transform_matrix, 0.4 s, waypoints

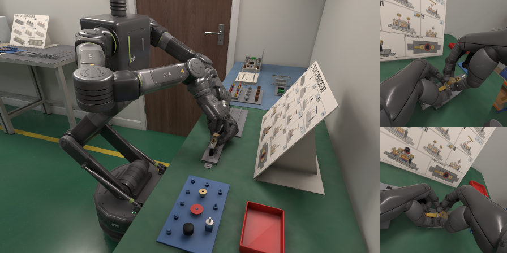R 511 -267 66, 0 1 -100, 92 -40 0, 10, tips 13 32 124, 24 53 124, 6 63 126, -10 41 57, -22 41 52. L 513 -266 34, -32 -82 -47, -93 36 0, 5, tips 16 -32 124, 15 -61 125, 7 -44 65, -10 -42 57, -21 -41 52. Base. Camera 628 -962 491, -25 83 -50, 95 30 1
right matrix: 0.398 0.917 0.004 0.511 0.917 -0.398 0.006 -0.267 0.007 0.001 -1.000 0.066; gripper: 0.010; thumb: 0.013 0.032 0.124; index: 0.024 0.053 0.124; middle: 0.006 0.063 0.126; ring: -0.010 0.041 0.057; little: -0.022 0.041 0.052
left matrix: -0.173 -0.933 -0.316 0.513 -0.438 0.360 -0.824 -0.266 0.882 -0.004 -0.471 0.034; gripper: 0.005; thumb: 0.016 -0.032 0.124; index: 0.015 -0.061 0.125; middle: 0.007 -0.044 0.065; ring: -0.010 -0.042 0.057; little: -0.021 -0.041 0.052
base: 0.000 0.000 0.000

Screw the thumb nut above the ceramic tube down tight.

right matrix: 0.396 0.918 0.002 0.511 0.918 -0.396 0.007 -0.267 0.007 -0.001 -1.000 0.078; gripper: 0.024; thumb: 0.014 0.027 0.124; index: 0.025 0.066 0.125; middle: 0.006 0.069 0.125; ring: -0.010 0.041 0.060; little: -0.021 0.041 0.054
left matrix: -0.172 -0.933 -0.317 0.514 -0.438 0.361 -0.824 -0.265 0.883 -0.003 -0.470 0.034; gripper: 0.000; thumb: 0.016 -0.041 0.122; index: 0.016 -0.055 0.123; ring: -0.010 -0.043 0.057
